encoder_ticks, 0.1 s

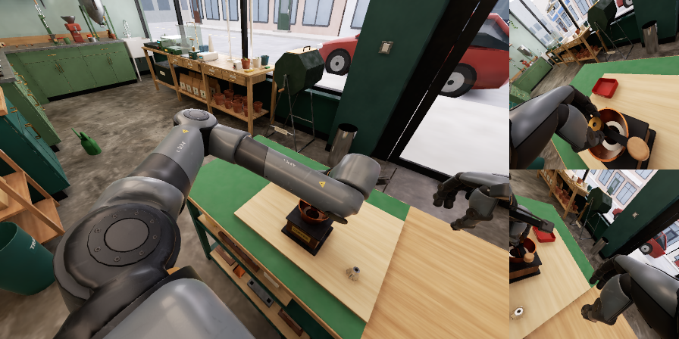R joints 76 71 -60 102 -98 64 -155, 567 -99 1137, 0 -1 -100, 90 44 0, 41, tips 17 18 123, 26 75 125, 6 76 125, -13 40 67. L joints 71 60 -78 125 55 -106 135, 528 158 1018, 2 -2 -100, -56 -83 1, 22, tips 16 -26 123, 25 -65 125, 6 -64 123, -14 -42 57. Torso joints 704. Camera 113 55 1467, 57 49 -66, 66 -75 0
2918,2851,1370,3213,938,2778,286,41,17,18,123,26,75,125,6,76,125,-13,40,67,2861,2728,1162,3470,2674,842,3585,22,16,-26,123,25,-65,125,6,-64,123,-14,-42,57,704

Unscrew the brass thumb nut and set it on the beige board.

2915,2849,1368,3212,936,2776,286,41,17,18,123,26,75,124,6,76,125,-13,41,67,2955,2660,1106,3369,2863,779,3821,7,20,-45,118,24,-54,122,6,-58,122,-13,-42,56,706
